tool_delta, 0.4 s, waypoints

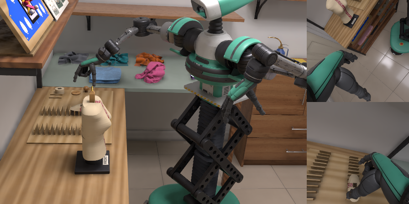R -301 708 1770, -14 95 -28, -97 -7 24, 59, tips 15 -4 125, 15 97 125, 6 43 74, -10 40 66, -22 39 60. L 337 548 1151, 34 93 -9, 90 -36 -25, 96, tips 15 12 123, 21 -106 124, 4 -106 125, -13 -107 122, -28 -104 102. Base. Camera 910, 2 41 91, 100 -6 0

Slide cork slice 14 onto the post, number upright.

R477508536486500550499t500500500i500500500m500500500r500500500l500500500 L500500500 B500500500
